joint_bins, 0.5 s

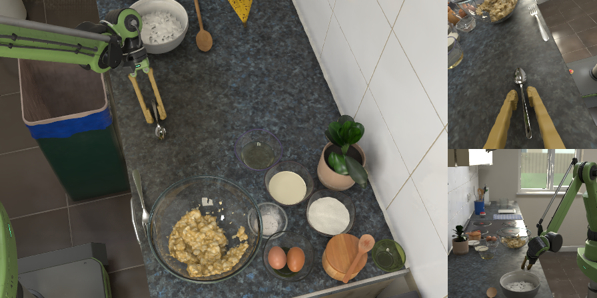R joints -39 30 138 -38 107 -55, 593 256 21, 14 -63 -76, -99 -3 -15, 19. Torso joints 219. Camera 559 -555 1241, 13 47 -87, 97 -24 2

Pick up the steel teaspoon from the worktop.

128 128 128 128 128 128 0 128
